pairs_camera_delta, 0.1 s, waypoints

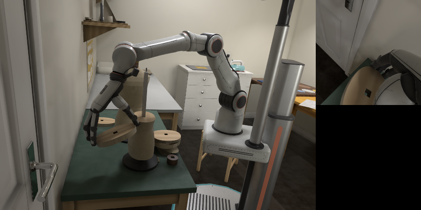R -158 101 886, 28 91 32, -87 38 -32, 136, tips 22 -18 174, 31 159 172, 6 158 174, -17 150 172, -40 146 147. Base. Camera 608, 8 -94 -32

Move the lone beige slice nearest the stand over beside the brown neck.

position x=+37 y=+23 z=-21 rotation rx=+2.6 ry=+16.3 rz=+3.8 thumb thumb_x=-5 thumb_y=+31 thumb_z=+2 index index_x=-2 index_y=-32 index_z=+8 middle middle_x=+1 middle_y=-20 middle_z=+3 ring ring_x=+0 ring_y=-6 ring_z=+2 little little_x=+0 little_y=+1 little_z=+0 | base forward=+0 left=+0 turn_left=+0.0
